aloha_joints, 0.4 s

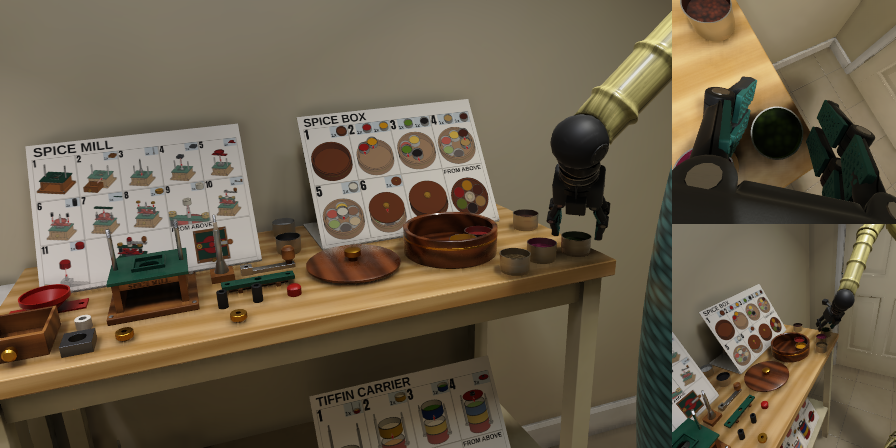R joints 154 46 10 141 70 72 143, 531 -425 57, 27 -54 -79, -90 -43 -2, 63. Torso joints 585. Camera -13 548 426, 77 -56 -31, -61 -79 -7
[2.687, 0.796, 0.170, 2.458, 1.214, 1.260, 2.487, 0.56, 0.585]

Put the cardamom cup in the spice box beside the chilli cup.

[2.696, 0.797, 0.168, 2.458, 1.220, 1.260, 2.480, 0.44, 0.586]
